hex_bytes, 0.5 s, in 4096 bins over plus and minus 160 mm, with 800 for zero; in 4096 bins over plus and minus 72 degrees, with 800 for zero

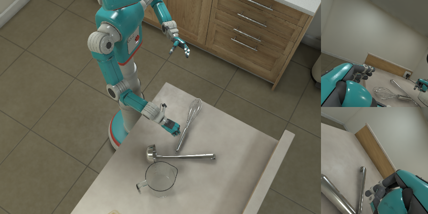R 55 1384 608, 28 95 -16, 84 -32 -43, 0, tips 14 29 53, 11 32 82, 4 29 49, -6 26 44, -14 26 40. L 68 1314 970, -24 12 -96, -96 13 25, 63, tips 10 8 81, 14 -69 82, 3 -70 83, -8 -70 80, -19 -69 68. Camera 2390, -1 88 47, 100 1 0

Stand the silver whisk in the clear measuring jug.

88981588C8088237D8FFF7FA7FD810801821805800800800800800800800800800800800800800800800000800800800800800800800800800800800800800800800
